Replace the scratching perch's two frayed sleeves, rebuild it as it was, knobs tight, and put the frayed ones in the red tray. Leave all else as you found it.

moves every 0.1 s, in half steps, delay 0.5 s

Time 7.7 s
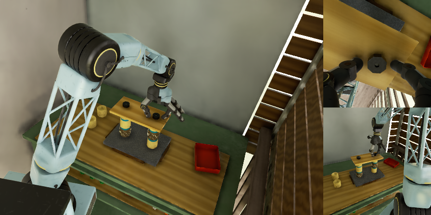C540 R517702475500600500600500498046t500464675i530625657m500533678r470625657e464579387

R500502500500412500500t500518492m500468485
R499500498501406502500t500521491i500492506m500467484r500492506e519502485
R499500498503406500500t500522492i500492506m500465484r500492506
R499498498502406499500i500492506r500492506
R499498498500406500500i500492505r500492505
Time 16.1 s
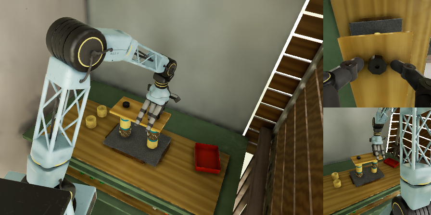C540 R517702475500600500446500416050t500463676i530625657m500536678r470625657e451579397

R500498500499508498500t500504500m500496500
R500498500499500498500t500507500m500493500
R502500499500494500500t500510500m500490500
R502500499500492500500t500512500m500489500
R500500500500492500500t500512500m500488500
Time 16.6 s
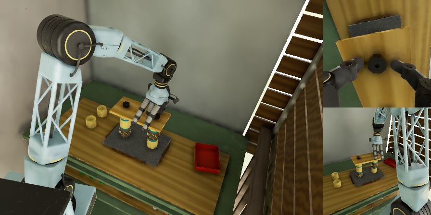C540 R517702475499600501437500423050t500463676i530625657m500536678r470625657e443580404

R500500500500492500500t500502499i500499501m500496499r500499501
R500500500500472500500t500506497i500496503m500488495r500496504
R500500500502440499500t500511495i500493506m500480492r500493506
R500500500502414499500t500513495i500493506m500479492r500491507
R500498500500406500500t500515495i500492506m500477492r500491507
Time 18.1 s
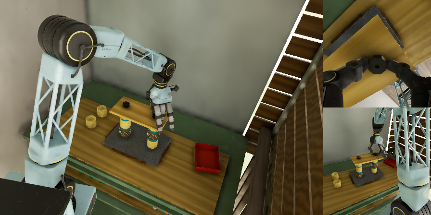C540 R517701475501600500556500417029t500473676i530606671m500525678r470608670e447579400

R500498500501410502500i500496502r500494503
R502496499502410499500
R502498499502410499500
R500498500500410500500m500478492r500498501
R500498500500410500500
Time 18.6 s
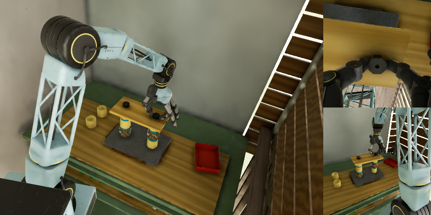C540 R517701475500600500599500483029t500473676i530598675m500525678r470602673e450579398

R500498500500410500500
R502496499501410502500
R502498499500410500500
R500498500500410500500
R500496500500410500500
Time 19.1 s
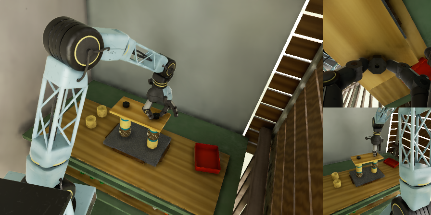C540 R517701475500600500581500559029t500473676i530595676m500525678r470596676e452578395

R500496500500410500500
R500496500500410500500
R500496500500410500500
R501496502500410500500
R500496500503410500500
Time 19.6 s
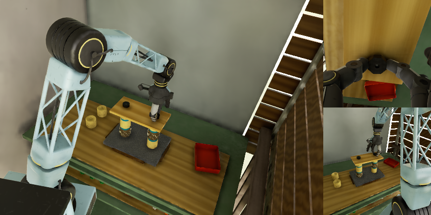C540 R517701475500600500515500599029t500473676i530595676m500525678r470596676e455578394

R500496500501410502500
R500496500500410500500
R501496502500408500500
R500496500502408499500
R500496500502408499500
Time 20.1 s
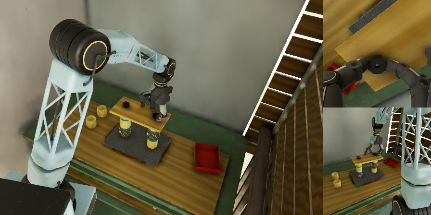C540 R517701475500600500439500579029t500473676i530595676m500525678r470596676e457578392

R500496500502410499500
R500496500500436500500
R500496500500472500500
hold
hold
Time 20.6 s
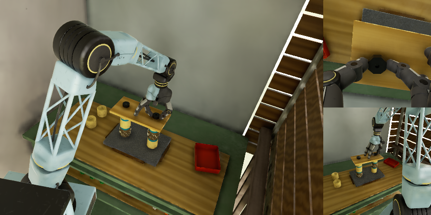C540 R517701475500600500401500511029t500473676i530595676m500525678r470596676e460579389

R498496501500504500500t500509497m500486495
R498496501500506500500t500502500m500498500
R500496500500506500500t500499500m500501500
R500498500500508500500
R500498500500508500500t500499499m500500499
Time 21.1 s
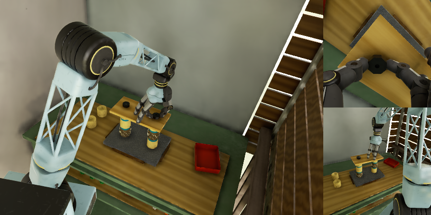C540 R518701475500600500403500475029t500473676i530595676m500525678r470596676e461579389

R500498500500514500500m500500499
R500500500500540500500t500496500m500503500
R500500500500572500500t500493500i500514493m500507500r500513493
R498500501498590501500t500492500i500517491m500510499r500520488
R499500498498592501500i500517490m500506500r500520487
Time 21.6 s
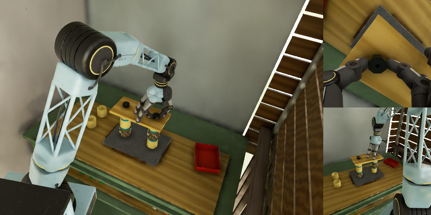C540 R518701475500600500402500480033t500471676i530595676m500528679r470596676e461579389

R499500498500592500500i500514490m500502500r500515490
R500500500500592500500i500513490r500511491
R500500500500594500500i500510492
R500500500498592501500i500506495r500505496
R500500500498590501500i500503497
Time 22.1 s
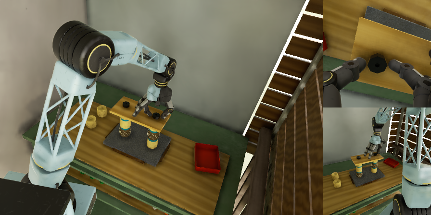C540 R517701475500600500405500531047t500464676i530608670m500535678r470610669e459579391

R500500500499588498500
R500500500499588498500
R499500498500588500500e495500504
R500500500500588500500
R502500499500588500500
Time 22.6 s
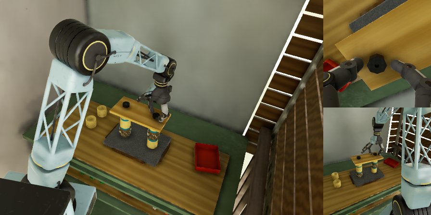C540 R517701475500600501457499590050t500462676i530623658m500536678r470625657e456578393

R498500501500588500500
R498498501500590500500
R500500500498590501500
R500500500498588501500
R500500500500588500500
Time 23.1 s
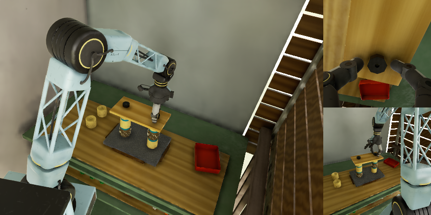C540 R518701475500600500534500594050t500462676i530624657m500536678r470625657e454578394

R500500500500588500500
R500500500500590500500
R500500500500592500500
R500500500500592500500
R499500498500592500500
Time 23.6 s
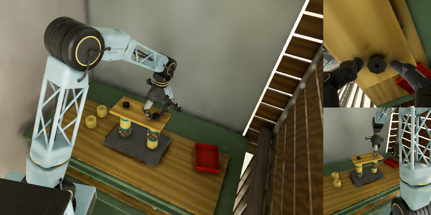C540 R517701475500600500591500542050t500462676i530624657m500536678r470625657e451578397

R500500500498592501500
R500500500498592501500
R500500500500592500500
R500500500499592498500
R500500500497592500500
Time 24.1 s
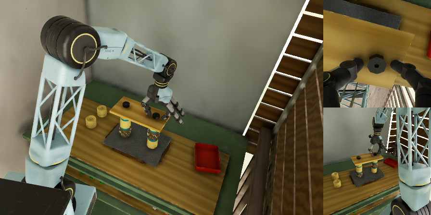C540 R517701475500600501593500463050t500462676i530624657m500536678r470625657e448579399

R500500503498592501500
R500502500500592500500
R500500500500592500500e492500506
R500500500500592500500
R501500502498588501500t500501500m500499500
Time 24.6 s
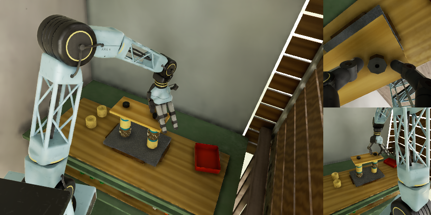C540 R517701475500600501536500407050t500462676i530624657m500536678r470625657e445579402

R500500500498558501500t500505500m500495500
R500498500500520500500t500508500m500492500
R502500499500496500500t500511500m500489500
R500500497500492500500t500512500m500489500
R500500500500492500500t500508500m500493500
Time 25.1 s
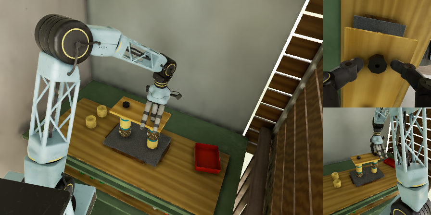C540 R518701475500600501457501410050t500462676i530624657m500536678r470625657e442580404

R500500500500488500500t500501499i500499501m500495498r500499501
R500500500500462500500t500506497i500495505m500486495r500496504
R500500500502430499500t500512495i500493506m500478491r500492507
R500498500502412499500i500493506m500479492r500491507
R500498500502408499500t500514496i500492506m500477492r500492507
